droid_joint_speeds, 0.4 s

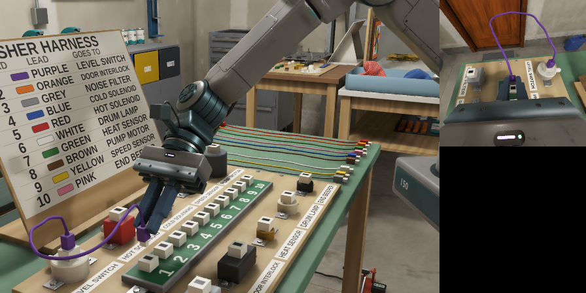R joints -16 47 -11 88 87 42 65, 722 230 95, 41 65 -64, 85 -53 0, 13. Torso joints 524. Base. Camera 672 871 417, -9 -95 -30, -100 9 0

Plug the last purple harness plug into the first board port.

[0.00, 0.01, 0.01, 0.00, 0.02, 0.00, -0.02, 1.00, 0.000, 0.000, 0.000, 0.000]
